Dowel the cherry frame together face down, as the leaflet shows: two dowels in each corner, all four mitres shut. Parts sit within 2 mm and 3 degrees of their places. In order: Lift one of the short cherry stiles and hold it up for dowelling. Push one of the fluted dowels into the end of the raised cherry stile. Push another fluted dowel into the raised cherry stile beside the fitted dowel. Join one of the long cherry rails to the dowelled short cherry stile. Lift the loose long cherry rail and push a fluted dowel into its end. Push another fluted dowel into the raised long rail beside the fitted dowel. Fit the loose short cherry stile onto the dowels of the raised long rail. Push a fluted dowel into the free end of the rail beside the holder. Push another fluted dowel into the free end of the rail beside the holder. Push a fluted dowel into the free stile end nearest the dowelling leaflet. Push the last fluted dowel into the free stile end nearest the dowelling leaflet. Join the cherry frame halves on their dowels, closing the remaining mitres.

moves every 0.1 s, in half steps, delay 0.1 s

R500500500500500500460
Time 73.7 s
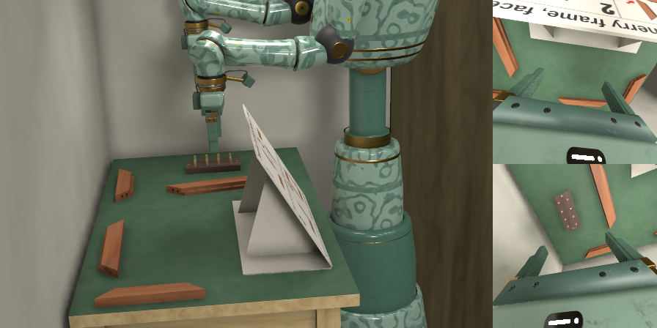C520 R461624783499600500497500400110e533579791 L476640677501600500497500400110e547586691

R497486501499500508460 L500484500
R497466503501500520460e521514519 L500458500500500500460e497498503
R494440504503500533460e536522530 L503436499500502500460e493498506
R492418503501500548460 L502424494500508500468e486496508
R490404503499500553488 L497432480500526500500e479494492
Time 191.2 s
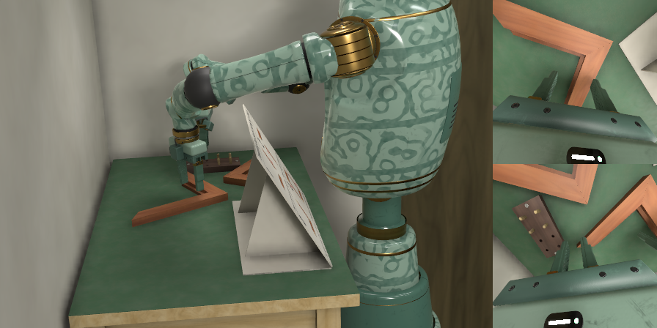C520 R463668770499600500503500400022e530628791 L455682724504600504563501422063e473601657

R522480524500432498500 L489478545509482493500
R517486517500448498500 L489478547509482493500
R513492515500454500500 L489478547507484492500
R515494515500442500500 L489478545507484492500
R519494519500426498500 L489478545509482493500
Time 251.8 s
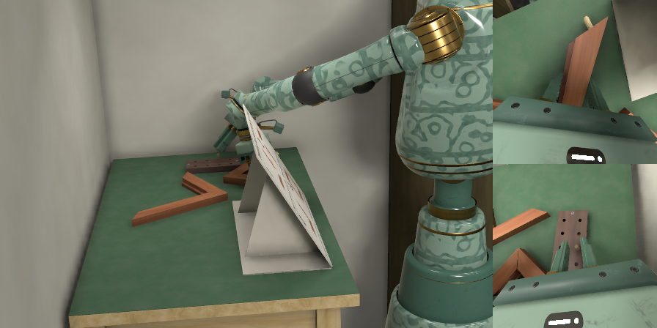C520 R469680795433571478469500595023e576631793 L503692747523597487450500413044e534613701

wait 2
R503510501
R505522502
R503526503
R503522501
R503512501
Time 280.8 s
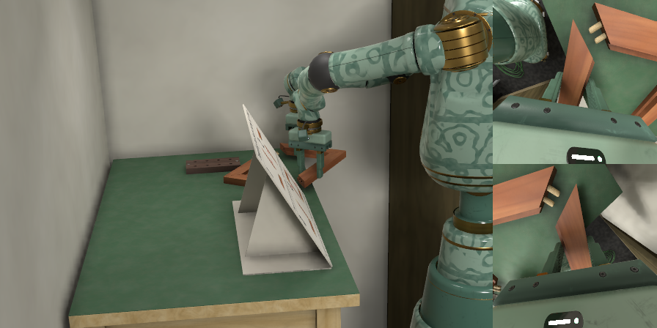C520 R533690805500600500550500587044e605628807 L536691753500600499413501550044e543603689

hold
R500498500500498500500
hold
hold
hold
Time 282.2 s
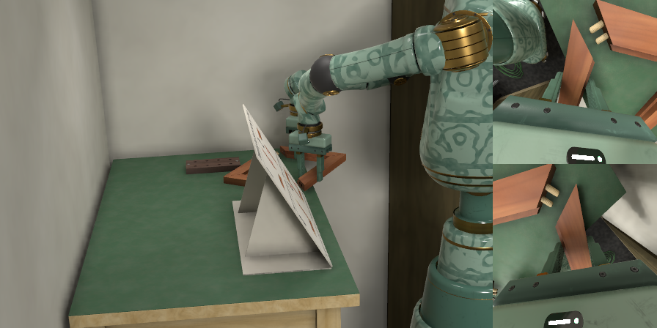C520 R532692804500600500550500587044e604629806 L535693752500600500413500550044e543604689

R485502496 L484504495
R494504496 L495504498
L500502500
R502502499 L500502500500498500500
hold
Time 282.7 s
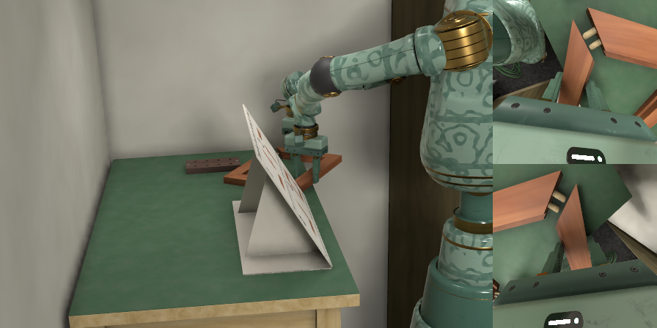C520 R530692804499600500551500586044e602628804 L533693752500600500413500549044e543605688

hold
hold
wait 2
R498502501
R496502502 L497502499500496500500
R496502500 L496502500
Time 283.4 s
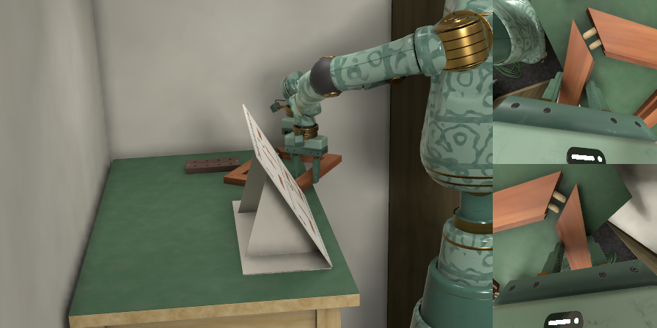C520 R530692804499600500550500586044e602628804 L533693752500600500413500549044e543605688

R495502498 L493502499
R492502497 L492502497
R492502497 L492502497
R494502496 L492502497
R496502497 L493502499
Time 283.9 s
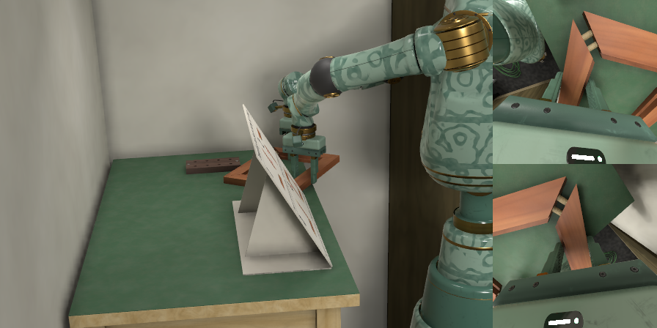C520 R528692804500600500550500586044e600627803 L531693751500600500413500549044e543605688

R497502499
hold
hold
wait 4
R496502497 L495502498
R492502497 L491502495
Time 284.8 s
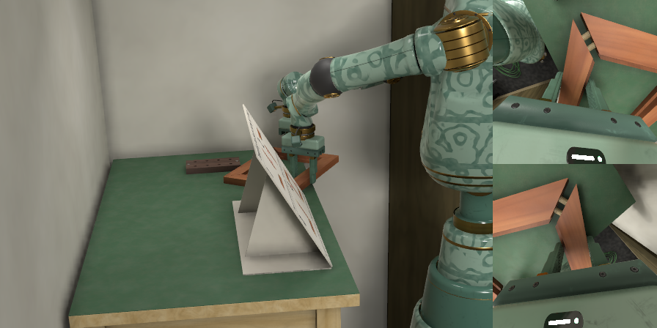C520 R527692804499600500550500586044e599627802 L531693751500600500413500549044e543605688

R489502496 L489502496
R491502495 L489502496
R491502495 L490502498
R492502497 L490502498
R494502496 L493502499
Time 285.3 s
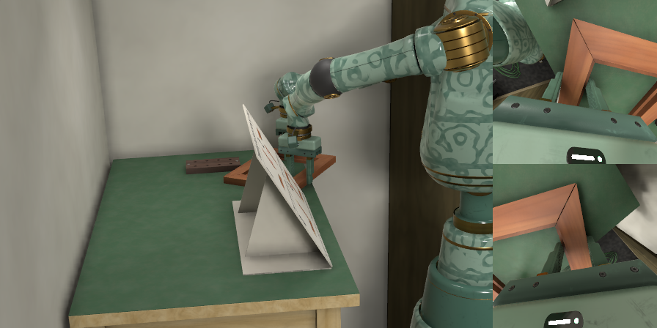C520 R525692803499600500550500586044e597625800 L529693751500600500413500549044e543606688

R498502496 L496502500
R500502496 L496502502
hold
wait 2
L500502500
hold
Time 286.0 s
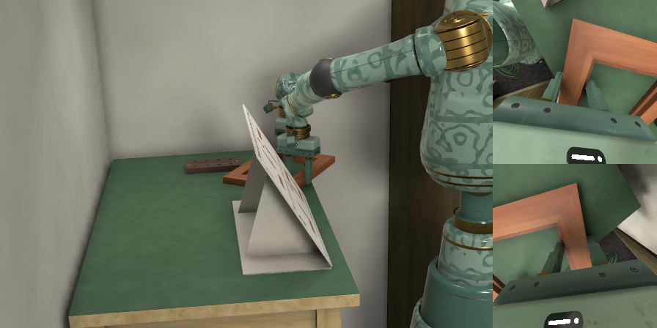C520 R524692803500600500550500586044e596625800 L528693751500600500413500549044e543606688

hold
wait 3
R500498500500500500500 L500498500500500500500
hold
hold
hold
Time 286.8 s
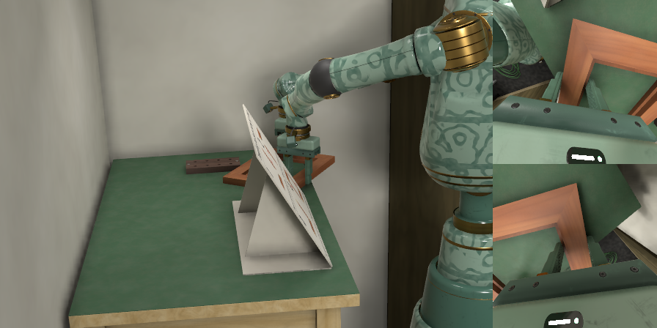C520 R524692803500600500550500586044e596625800 L528693751500600500413500549044e543606688

R502500499500500500512 L502500499500500500512
hold
hold
hold
hold
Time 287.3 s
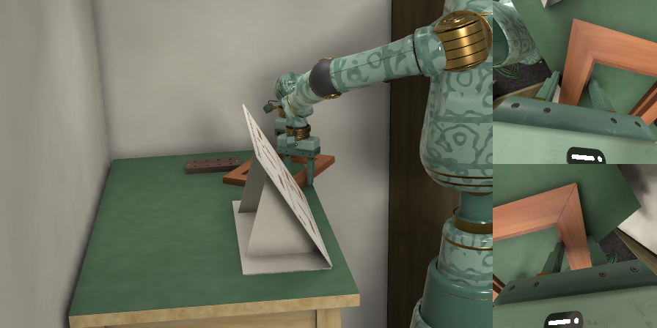C520 R524692803499600500550500586044e596625800 L528694751500600500413500549056e543606688

hold
hold
hold
R500482500 L500482500500496500500
R501464497500502500500 L500464500
R502458499 L502460499
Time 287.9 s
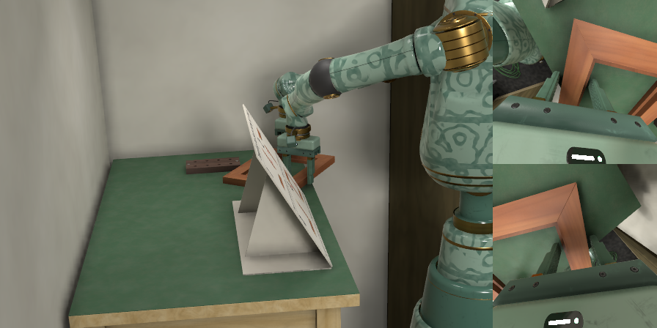C520 R524691803500600500550500586056e596625800 L528692751500600500412500548056e543605688

R502460499 L502462499
R500452500 L500452500
R500442500 L500442500
R500442500 L501440497
R500450500 L502450499
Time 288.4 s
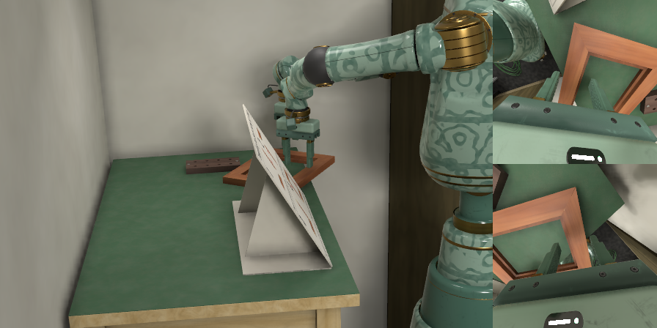C520 R524678803499600500551500586056e597623804 L528680751500600500412500548056e539597685

R500470500 L502470499
R500488500
hold
hold
hold
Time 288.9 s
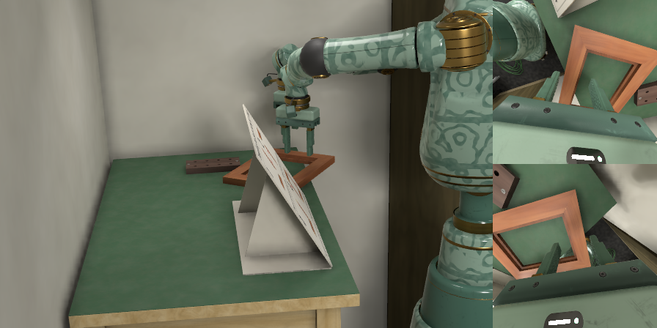C520 R524671803500600500551500586056e597620806 L528673751500600500412500548056e538592683

hold
hold
hold
hold
hold
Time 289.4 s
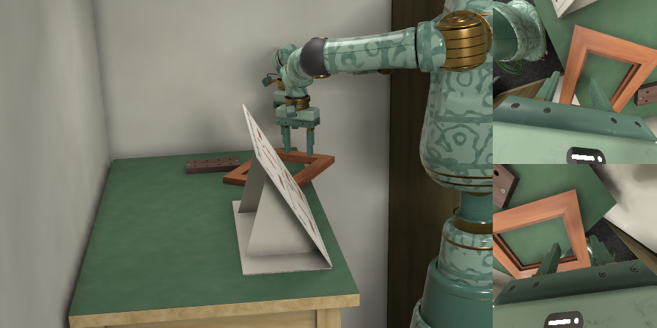C520 R524671803500600500551500586056e597620806 L528673751500600500412500548056e538593683

hold
hold
hold
hold
hold
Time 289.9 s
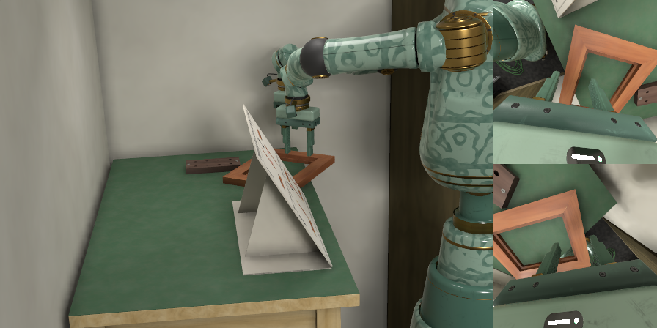C520 R524671803500600500551500586056e597620806 L528673751500600500412500548056e538593683

done
